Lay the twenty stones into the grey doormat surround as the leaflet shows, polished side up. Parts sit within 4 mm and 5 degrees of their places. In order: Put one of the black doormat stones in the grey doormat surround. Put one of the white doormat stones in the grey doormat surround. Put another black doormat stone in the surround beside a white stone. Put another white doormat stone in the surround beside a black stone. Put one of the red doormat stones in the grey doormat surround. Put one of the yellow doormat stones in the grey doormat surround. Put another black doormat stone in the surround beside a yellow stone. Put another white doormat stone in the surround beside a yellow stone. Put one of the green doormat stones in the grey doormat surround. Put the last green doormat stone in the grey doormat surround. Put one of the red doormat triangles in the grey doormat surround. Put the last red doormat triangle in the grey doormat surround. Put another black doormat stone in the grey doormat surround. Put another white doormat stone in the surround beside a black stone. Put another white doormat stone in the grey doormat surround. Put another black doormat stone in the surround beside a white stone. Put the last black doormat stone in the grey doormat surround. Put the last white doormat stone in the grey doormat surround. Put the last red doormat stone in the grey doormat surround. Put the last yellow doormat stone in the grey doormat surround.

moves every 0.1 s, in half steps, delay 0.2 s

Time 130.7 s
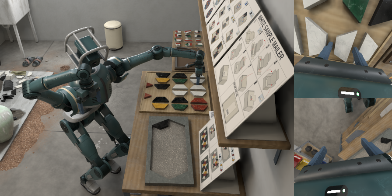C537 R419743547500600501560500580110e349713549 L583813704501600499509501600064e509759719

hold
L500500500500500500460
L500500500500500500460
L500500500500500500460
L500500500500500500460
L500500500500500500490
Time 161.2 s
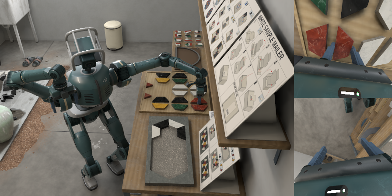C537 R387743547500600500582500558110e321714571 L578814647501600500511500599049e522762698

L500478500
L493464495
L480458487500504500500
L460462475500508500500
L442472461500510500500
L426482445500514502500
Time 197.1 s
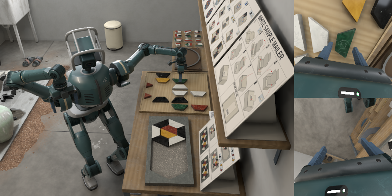C537 R387743547500600500582500558110e321714570 L551810707500600500509500600064e485766743

L500514500
hold
hold
hold
L500500500500500500460
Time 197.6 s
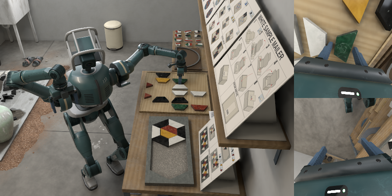C537 R387743547500600500582500558110e321714570 L551815707500600498509502600064e485767743

L500500500500500500460
L500500500500500500460
L500500500500500500460
L500500500500500500490
L500500500500500500490
L500492500500500500490
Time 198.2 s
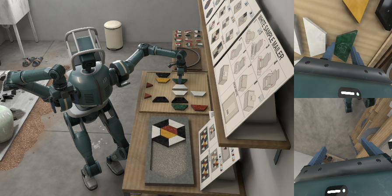C537 R387743547500600500582500558110e321714570 L551815707500600498509502600049e485767743

L500476498
L499456490500504498500
L497442476500510500500
L492444453500518500500e520484487
L489458429500528500500e524472483
L485474405500538500500e535476475
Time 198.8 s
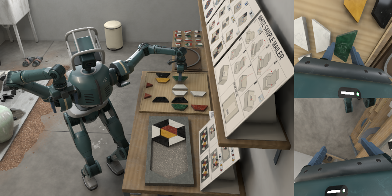C537 R387743547500600500582500558110e321714570 L551806705500600498513502599049e486766742

L483488387500544500500e552498465
L482496377500548500500
L481498373498550500500
L479498374498550500500
L479500374500550500500
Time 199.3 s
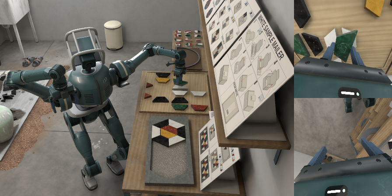C537 R387743547500600500582500558110e321714571 L546800674500600499552501586049e502764730

L481500373500550500500
L481500375500550500500
L481500375500550500500e556528392
L481500373500550500500e546520389
L479500374498550500500e535504386
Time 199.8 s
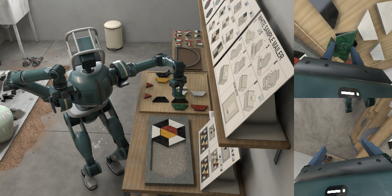C537 R387743547500600500582500558110e321714571 L541799643499600499583501556049e518772710

L479500374498550498500e526484392
Re502500500 L479500374500550498500e514466393
L479500374500550498500e504460395
L482500377500548500500e495468390
L483498387500546500500
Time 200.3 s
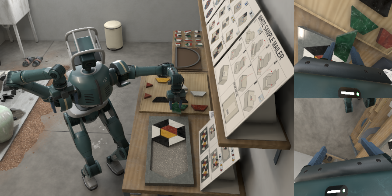C537 R387743547500600500582500558110e321714571 L534800605499600500600501506049e527769672

L485500403498540500500
L489502421498532498500
L493500444500522498500
L496500466500512500500
L498500482498506500500
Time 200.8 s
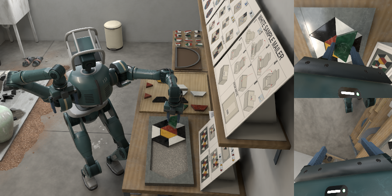C537 R387743547500600500582500558110e321714570 L530799580500600500596500471049e523766652

hold
hold
hold
hold
hold
B502497502
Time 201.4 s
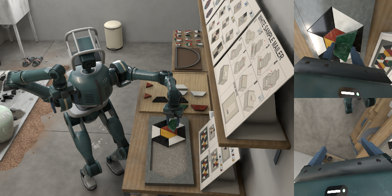C537 R387743547500600500582500558110e321714570 L529800575500600500594500465049e522766647

B506493505
B511488509
B515484513
B519479516
B522475519
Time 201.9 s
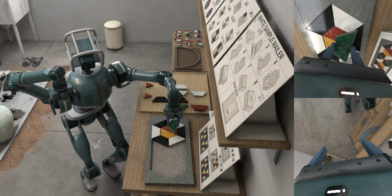C537 R388743541500600500580500560110e322714562 L530800572500600500595500467049e520766644

B525472521
B528469524
B530467526
B531466527
B532465527
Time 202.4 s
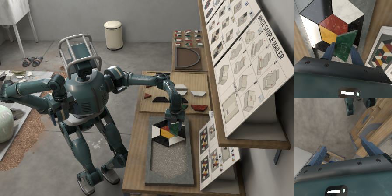C537 R394743519500600500575500566110e325714535 L532800563500600500597500476049e516766634

B533464527
B532465527
B531466526
B529468525
B527470523
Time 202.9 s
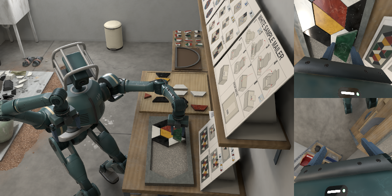C537 R402743494500600501568500574110e333714503 L535800552500600500599500486049e513766621

B525473521
L500498500 B522476519
B518480516
B514484512
B510489508
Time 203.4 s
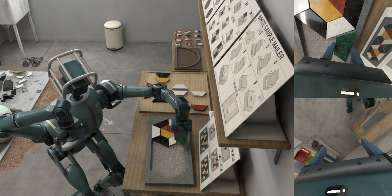C537 R411743476500600501562499579110e341714480 L539800544500600500600500494049e511766611

B505494505
hold
hold
hold
hold
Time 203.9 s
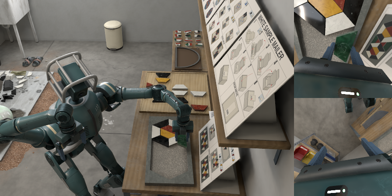C537 R413743473500600501560500580110e343714475 L540799542500600500600500495049e510766609

L500528500
L500552500
L502544500
L502520498
L500506498
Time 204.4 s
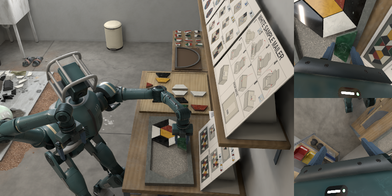C537 R413743472500600501560500580110e343714475 L540807542500600500600500495049e511769610

hold
hold
hold
L500502502
L500506502
L500508502
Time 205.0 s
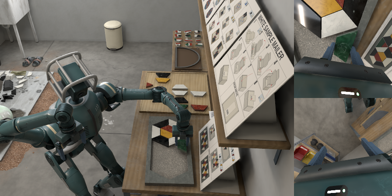C537 R413743472500600501560500580110e343714475 L540808542500600500600500495049e511770610

L500508500
L500508500
L500508500
L503506504
L505504507
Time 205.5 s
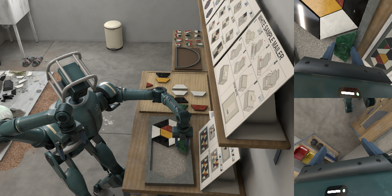C537 R413743472500600501560500580110e343714475 L540811542500600500600500495049e511771610

L503502508
L503502504
hold
hold
hold
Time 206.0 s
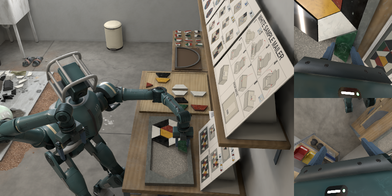C537 R413743472500600501560500580110e343714475 L541812543500600500600500495049e511772611

L500500500500500500515
hold
hold
hold
L500494500
L500482500
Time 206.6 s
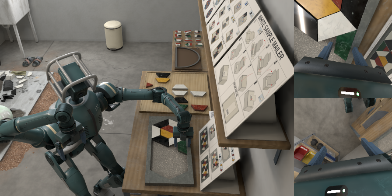C537 R413743472500600501560500580110e343714475 L541812543500600500600500495064e511772611

L499472508500506500500
L499468524500514500500
L502472546500524500500
L503480568500536500500
L504486590500548500500
